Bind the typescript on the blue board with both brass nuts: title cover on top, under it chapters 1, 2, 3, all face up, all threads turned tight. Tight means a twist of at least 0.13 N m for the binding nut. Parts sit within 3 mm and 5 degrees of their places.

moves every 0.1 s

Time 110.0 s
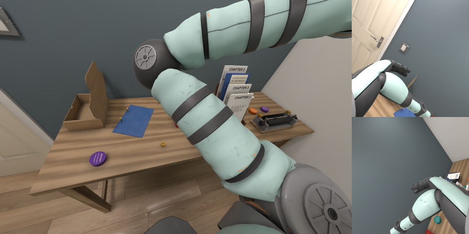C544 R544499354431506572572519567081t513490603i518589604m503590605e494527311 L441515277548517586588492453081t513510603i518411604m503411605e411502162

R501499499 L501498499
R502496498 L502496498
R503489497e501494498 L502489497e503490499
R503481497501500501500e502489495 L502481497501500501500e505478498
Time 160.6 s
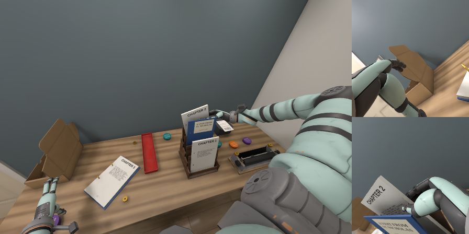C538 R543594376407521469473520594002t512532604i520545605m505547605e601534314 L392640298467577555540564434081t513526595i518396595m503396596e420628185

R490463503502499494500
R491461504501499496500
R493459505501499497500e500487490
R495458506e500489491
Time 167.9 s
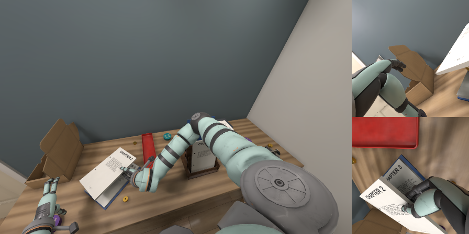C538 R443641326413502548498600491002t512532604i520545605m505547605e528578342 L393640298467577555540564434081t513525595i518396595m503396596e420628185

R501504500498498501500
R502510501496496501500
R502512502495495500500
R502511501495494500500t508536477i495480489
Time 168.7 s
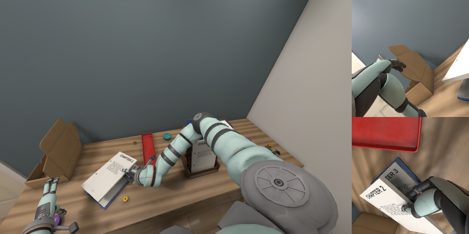C538 R443647327409505541499599484002t512532604i519545605m505547605e531578342 L393640298467577555540564434081t513526595i518396595m503396596e420628185

R501500499
R501502499501499501500
R501504499
R501505499
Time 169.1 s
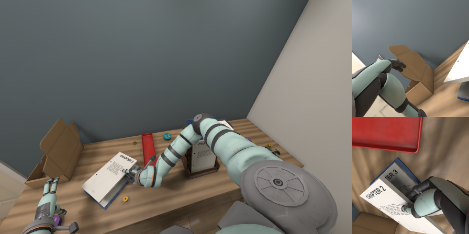C538 R443649327409505540498599485002t512532604i519545605m505547605e531579342 L393640298467577555540564434081t513526595i518396595m503396596e420628185

R501505499
R500504499
R500502499500500500500
hold
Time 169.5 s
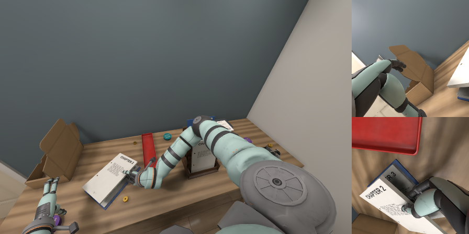C538 R443651327409505540498599484002t512532604i519545605m505547605e531581341 L393640298467577555540564434081t513525595i518396595m503396596e420628185

hold
hold
R501498500499500497500t504520492i498489496m500491496
R500499500499500494500t500501500i500499500m500499500
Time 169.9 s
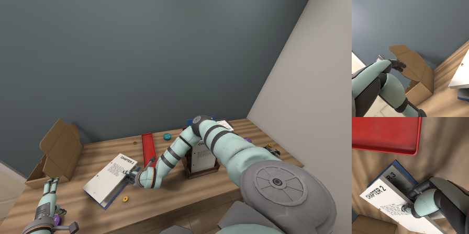C538 R443651327409507540501599484002t512531604i520545605m505547605e530580341 L393640298467577555540564434081t513526595i518396595m503396596e420628185

R499499499498499490500t500499500i500501500m500501500
R499500499498498486500t500499500i500502500m499502500
R499500499497498483500t500499499i500502499m499502499
R499501499497499482500t500498499i499502499m500502499
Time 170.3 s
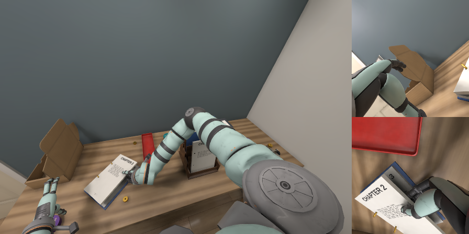C538 R443653327411526537520596481007t511529604i520548606m505550605e520570342 L393640298467577555540564434081t513526595i518396595m503396596e420628185

R501501498497499481500t501493500i500508500m500508500
R504502496497499481500i500509499
R506502496497499483500i500509499
R507502496498499486500i500505499
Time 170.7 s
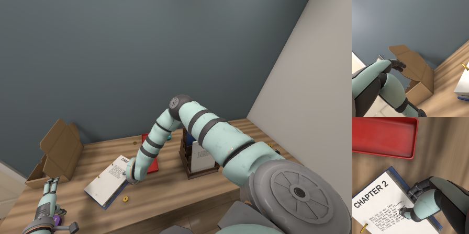C537 R444655326420550534545587478022t512523604i520557605m505557605e506556336 L393640298467577555540564435081t513526595i518396595m503396596e421628185

R507502496499500491500
R508502495499500496500i500500501m501499500
R510498495i500498501
R511492495i500497501m500498500
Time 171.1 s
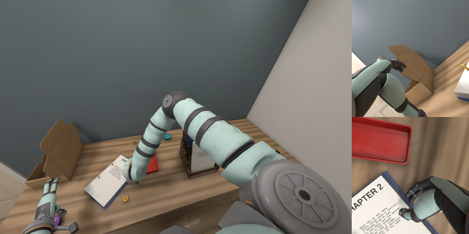C537 R448656324425557533552582477023t512522604i520559605m506557605e503553335 L393640298467577555540564435081t513526595i518396595m503396596e421628185

R509484495500499500500i500497500
R508479496500498502500t500501500m500499500
R505481497500494505500
R503485499500491508500i500499500
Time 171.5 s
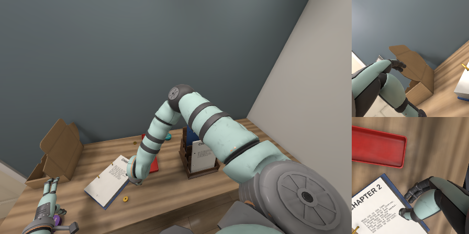C537 R450649322421554530550584479021t512523604i520556605m505556605e508548337 L393640298467577555540564435081t513526595i518396595m503396596e421628185

R504490500501488510500
R506492501502487512500
R510493500503486512500
R515494499504485511500
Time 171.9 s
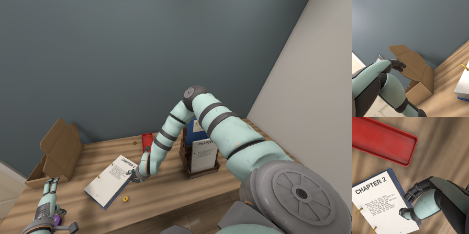C538 R452645322410540515539592490020t512523604i520556605m506556605e521552343 L393640298467577555540564434081t513526595i518396595m503396596e420628185

R520494497506486510500
R524493496507486510500
R528493495508486510500
R532494495509487509500
